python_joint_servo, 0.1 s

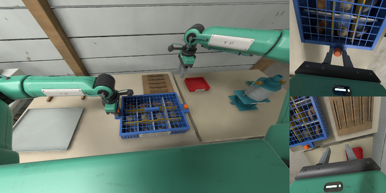R joints 109 49 -107 101 -79 85 -36, 588 -272 197, 0 -1 -100, 100 -6 0, 50. L joints 86 40 -95 131 -97 87 -2, 407 123 97, 1 0 -100, -100 5 -1, 32. Torso joints 592. Base. Camera 127 -7 577, 61 -6 -79, -9 -100 0
right.servo_j([1.898, 0.859, -1.873, 1.771, -1.379, 1.482, -0.637])
right.gripper.move(0.050)
left.servo_j([1.504, 0.700, -1.650, 2.278, -1.698, 1.510, -0.041])
left.gripper.move(0.032)
torso.move(0.592)
base.move(0.000, 0.000, 0.000)

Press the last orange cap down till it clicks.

left.servo_j([1.517, 0.703, -1.638, 2.283, -1.677, 1.520, -0.042])
left.gripper.move(0.038)
